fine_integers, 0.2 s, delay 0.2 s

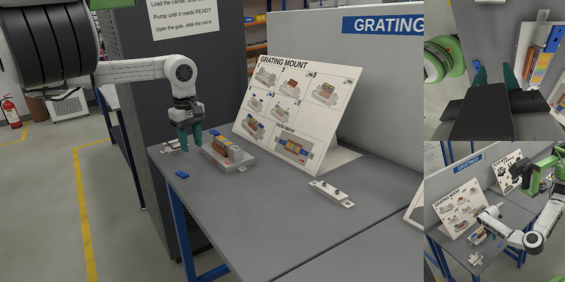R 553 350 77, -1 4 -100, 94 34 1, 38. Base. Camera 425 -443 447, 21 88 -42, 95 -28 -11
55322,35023,7704,-17851,-25527,-427,3840,0,0,0

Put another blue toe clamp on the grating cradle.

50709,31507,4592,-16980,-26493,-40,3840,-3,-7,1
